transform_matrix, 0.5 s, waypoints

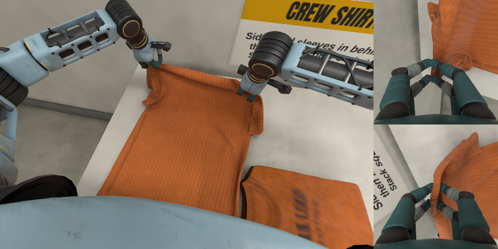R 534 -111 978, 41 -8 -91, -85 34 -41, 0, tips 18 -7 132, 19 10 131, -19 3 130, -19 -13 130. L 596 232 979, 41 -7 -91, -91 -2 -41, 0, tips 19 -5 128, 19 -15 129, -19 -16 130, -19 -1 129. Base. Head 12 60. Camera 120 14 1414, 48 10 -87, 20 -98 0
right matrix: -0.338 -0.846 0.412 0.534 -0.938 0.337 -0.079 -0.111 -0.072 -0.413 -0.908 0.978; gripper: 0.000; thumb: 0.018 -0.007 0.132; index: 0.019 0.010 0.131; middle: -0.019 0.003 0.130; ring: -0.019 -0.013 0.130
left matrix: -0.012 -0.913 0.408 0.596 -0.997 -0.018 -0.072 0.232 0.073 -0.408 -0.910 0.979; gripper: 0.000; thumb: 0.019 -0.005 0.128; index: 0.019 -0.015 0.129; middle: -0.019 -0.016 0.130; ring: -0.019 -0.001 0.129
base: 0.000 0.000 0.000
head: 0.202 1.051

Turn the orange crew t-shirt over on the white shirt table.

right matrix: -0.362 -0.850 0.384 0.630 -0.928 0.366 -0.065 -0.124 -0.085 -0.380 -0.921 0.880; thumb: 0.018 0.017 0.118; index: 0.019 -0.023 0.111; middle: -0.019 -0.025 0.110; ring: -0.019 0.016 0.113
left matrix: 0.006 -0.879 0.476 0.691 -0.995 -0.052 -0.083 0.218 0.097 -0.473 -0.875 0.881; thumb: 0.019 -0.019 0.118; index: 0.019 0.011 0.116; middle: -0.019 0.012 0.115; ring: -0.019 -0.026 0.111
head: 0.201 1.051
